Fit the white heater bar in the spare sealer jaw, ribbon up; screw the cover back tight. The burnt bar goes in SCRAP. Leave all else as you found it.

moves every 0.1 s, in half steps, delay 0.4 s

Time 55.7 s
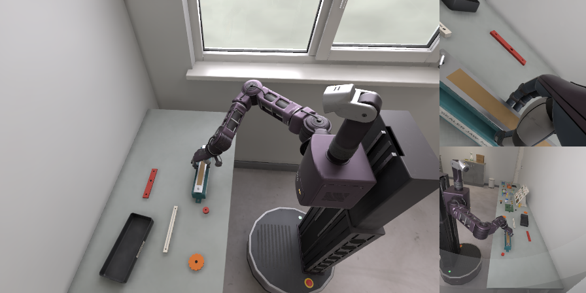C552 R471721395500600500401500511034t513514605i520561605m505561605r492534556l482533550e530660448

R501490499m500493498r500500498l501500498
R500482497t500511498r500500498
R500474497r500500498l500500498
R500466497
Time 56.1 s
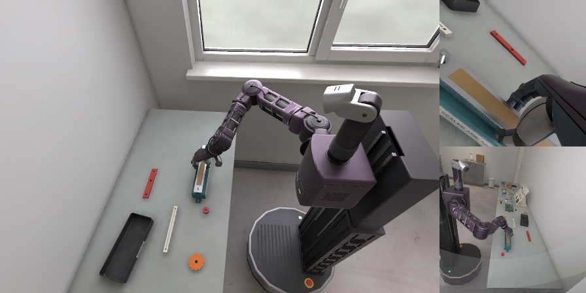C552 R471721395500600500401500511032t513517604i520561605m505561605r492534553l483533547e530660448

R501460499t501512497r500500498l500500498
R516462497
R543470494
R573482491r500501498l500501499e526478520
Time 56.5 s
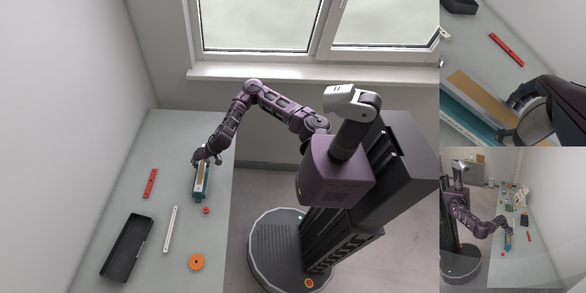C552 R471717394500600500401500511032t513517605i520561606m506561605r492534551l482533546e530658448

R597496488e526468517
R598520487e520480514
R584554489e511514509
R557574492
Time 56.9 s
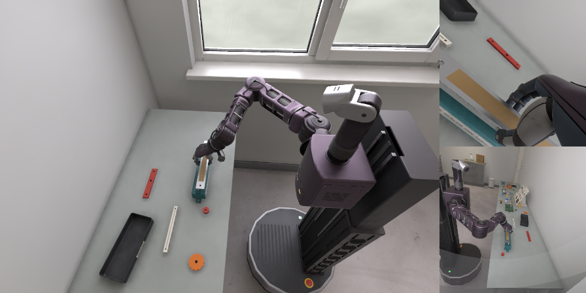C552 R478711394500600500401500511032t513516604i520561606m506561605r492534549l482533544e534655450

R533578495r500501499l500501499
R513556496
R504528499
hold
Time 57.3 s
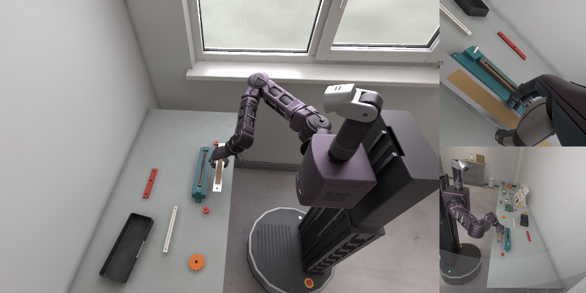C552 R495721392500600500401500511032t513516604i520561606m506561605r492535548l482534544e536656452

hold
hold
R500512497499500499500
R500524497497502500500
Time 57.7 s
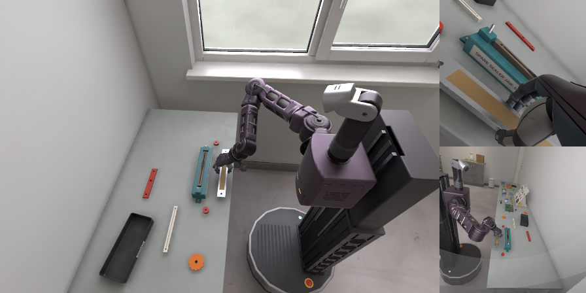C552 R496727392500600500401500511032t513516604i520561606m506561605r492536547l482535543e535661452

R500526497
R500520497t501509499i499495499m499496499
R500510497t500503500i500498500m500499500
R501504499t500499500i500501500m500501500
Rt500497500i500504500m500503500
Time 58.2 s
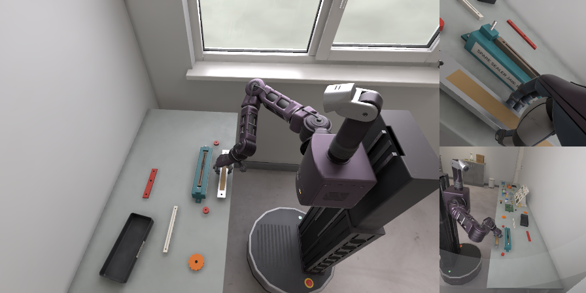C552 R495730392500600499401500512032t513516604i520561606m506561605r492536547l482535543e535663451

Rt500495500i500506500m500505500
Rt500493500i500508500m500507500r500500503l500499503
Rt500496500i500505500m500505500r500499503
Rt500499500r500499506l500498505
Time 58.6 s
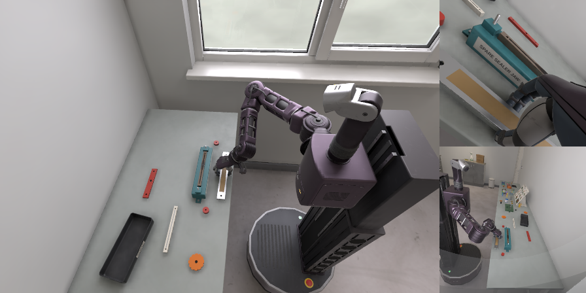C552 R495732392500600499401500512034t513515604i520561606m505562605r492536547l482535543e535664451

Rl500499503
hold
Rr500500502l501500501
Rr500499502l501500502
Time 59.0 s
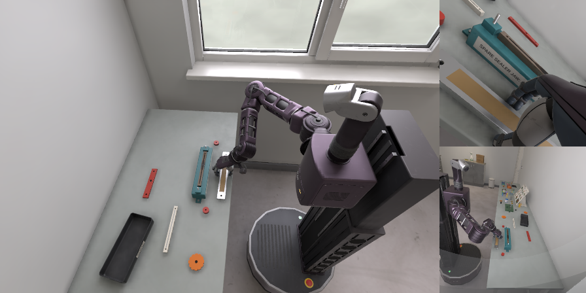C552 R496732392500600499401500512047t513509604i520569606m505568605r492535550l482534545e535664451

Rr500500501
Rr500500501
R500492497l500500501
R500478497
R499456499t500505500i500490500m500495500e504466507
R496432498
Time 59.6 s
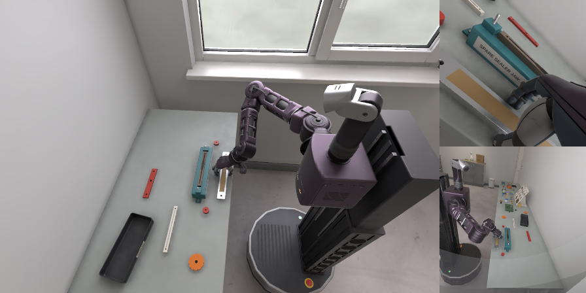C552 R496732392500600499401500512046t513510604i520569606m505568605r492534555l482533549e535664451

R479414500t500505500i500494499m500495500
R456406502501498499500t500504500i500496499m500495500
R426424507t500504500m500495500
R402458510t500504500e478468479
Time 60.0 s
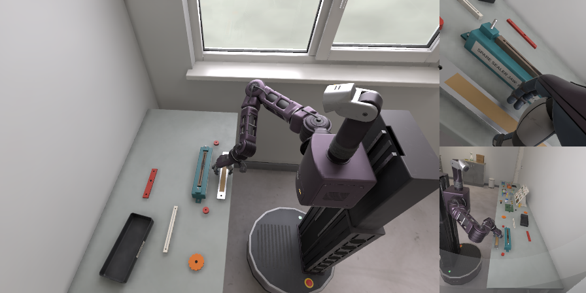C552 R495726392500600499401500512041t513512605i520565606m505566605r492534555l482533550e536659452

R402496510501500501500t500501500i499500500m500499500
R420524507t500506499i499497500m500497499r500500499l500500499
R452532503501500501500t500502500i499500500m500499500r499500500l500499500
Rt500506499i500498500m500497499r500500499l500500499
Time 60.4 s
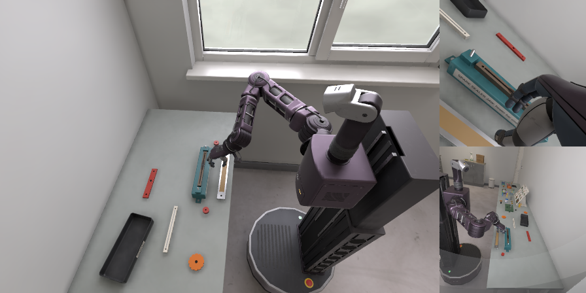C552 R485711393501600499401501511030t513517605i520559605m505560605r492534555l482533550e535650451

R496506498t500499500i501501500m500501500r500500501l500500501
hold
hold
R501514499m500501501
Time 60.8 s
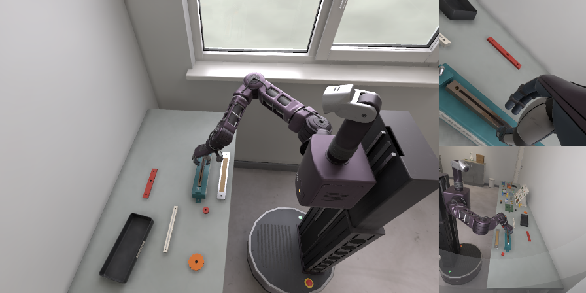C552 R471714395501600500401501511024t513521604i519557605m505558605r492534555l482532550e530652447

R501528499t500504500i500496500m500496500
R501538499m500496500
R501532499m500495500
R501520499t500503500i500496500m500496500
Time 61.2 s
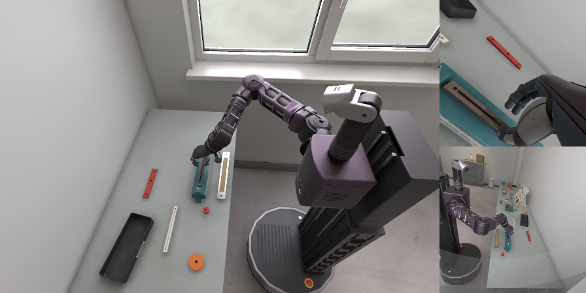C552 R471715395500600500401500511026t513520604i520558605m505559605r492534556l482533550e530652447

Rt499503500i500496500m500496500
Ri500496500m500495500
Rt500501500i500496500m500496500
Ri499500500m500500499
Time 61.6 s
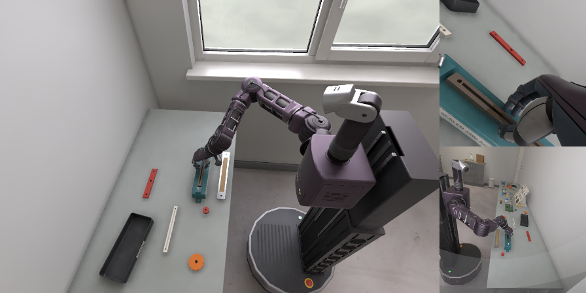C552 R471721395500600500401500511018t513524604i520554605m505554605r492534556l482533550e529656447

R503500497t501506498i499498499m500499498r500500499l500500499
Rt501511497i499496498m500497498r500500497l501500498
R501496499t501512496i499495498m500495498
R501490499t501510497l501500498
